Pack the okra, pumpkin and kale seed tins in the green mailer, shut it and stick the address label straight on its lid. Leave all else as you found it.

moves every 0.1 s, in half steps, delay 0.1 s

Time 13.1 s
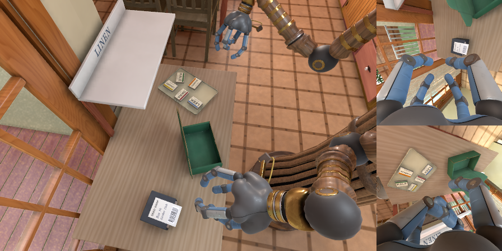C561 R543681451464584459444445438000t500533619i544500679m500497654r456500679e638661412 L510646275431569523568551552050t500535679i534500679m500466679r466500679e626658311

Rt500501500 Le520518445
R503498499 Le516516449
Le515512452
Rt500501501 Le513510458
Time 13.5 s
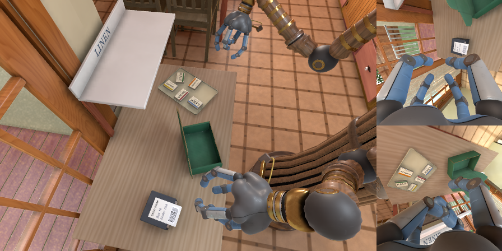C561 R543681451464584459444445438000t500533619i544500679m500497654r456500679e638661412 L510647275431569523568551552050t500535679i534500679m500466679r466500679e630662299

Rt500501502m500493494 Le509508463
Le507506469
Rt500501503 Le505504474
hold
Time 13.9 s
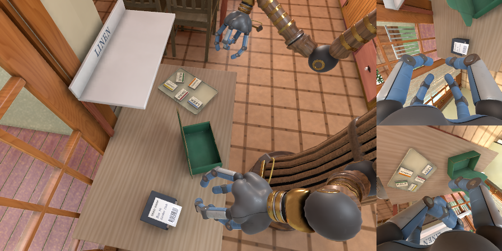C561 R543681451464584459444445438000t500533618i544500679m500496653r456500679e638661412 L510646275431569523568551552050t500535679i534500679m500466679r466500679e633664290

Rm500493495
Rt500500501
Rt500501500
Rt500501500
Rt500501501m500493494
R503500499t500501502 L503502499
R503506499t500501503e496506501 L503508499e497506501
